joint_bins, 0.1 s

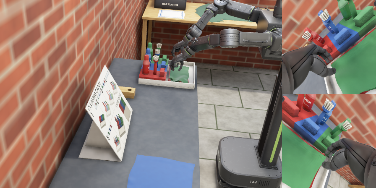R joints 101 25 -124 90 57 -49 86, 614 -95 95, 0 0 -100, 100 0 0, 24, tips 13 21 105, 20 58 106, 6 57 106, -8 34 55, -18 33 50. L joints 99 26 -122 91 56 -51 85, 613 104 93, 0 0 -100, -100 -1 0, 24, tips 12 -21 104, 20 -57 105, 5 -58 105, -8 -34 56, -18 -33 50. Torso joints 761. Base. Camera 623 2015 996, 9 -86 -50, -99 -13 4

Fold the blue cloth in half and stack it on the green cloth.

128 128 128 128 128 128 128 77 128 128 128 128 128 128 128 128 128 128 128 128 128 128 128 128 128 128 128 128 128 128 77 128 128 128 128 128 128 128 128 128 128 128 128 128 128 128 128 128 130 128
